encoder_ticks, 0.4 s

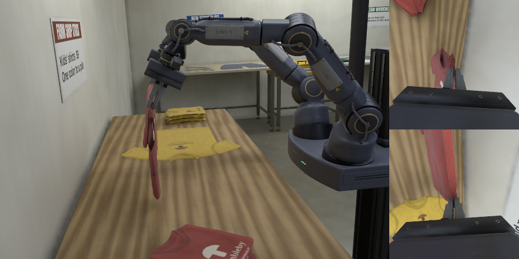R joints 1 41 22 51 -41 68 -74, 691 -209 363, 47 0 -88, 88 0 47, 3. L joints -8 42 8 50 -31 66 -76, 694 188 362, 47 0 -88, 88 0 47, 5. Torso joints 563. Base. Camera 679 1285 588, -9 -96 -27, -99 11 -5
2056,2516,2298,2628,1581,2825,1210,3,1960,2522,2135,2613,1695,2804,1183,5,563,0,0,2048

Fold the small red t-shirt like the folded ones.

2091,2445,2290,2816,1577,2721,1270,0,1971,2450,2123,2801,1681,2696,1238,6,563,0,0,2048
